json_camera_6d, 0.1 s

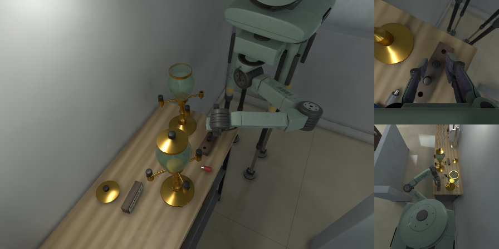R 122 17 1103, 1 15 99, 100 -1 -1, 41. Base. Camera 922, -1 -65 -76
{"arm": {"position": [0.122, 0.017, 1.103], "rotation": [-0.012, -0.989, 0.146, 1.000, -0.014, -0.011], "gripper": 0.041}, "base": [0.000, 0.000, 0.000]}

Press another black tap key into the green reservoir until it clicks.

{"arm": {"position": [0.122, 0.025, 1.113], "rotation": [-0.006, -0.989, 0.148, 1.000, -0.009, -0.015], "gripper": 0.012}, "base": [0.000, 0.000, 0.000]}
